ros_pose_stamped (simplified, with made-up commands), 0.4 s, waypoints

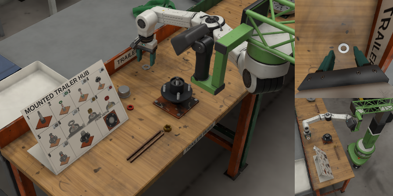R 976 -107 43, 0 0 -100, 97 25 0, 60. Base. Camera -146 1054 1280, 51 -53 -68, -72 -69 0
pose: {position: {x: 0.9764, y: -0.1068, z: 0.0430}, orientation: {x: -0.614, y: -0.790, z: -0.002, w: 0.001}}
gripper: {position: 0.0597}
base: {forward: 0.0000, left: 0.0000, turn_left: 0.000}

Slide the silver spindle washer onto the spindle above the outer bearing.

pose: {position: {x: 0.9764, y: -0.1068, z: 0.0390}, orientation: {x: -0.614, y: -0.789, z: -0.002, w: 0.000}}
base: {forward: 0.0004, left: 0.0002, turn_left: 0.000}
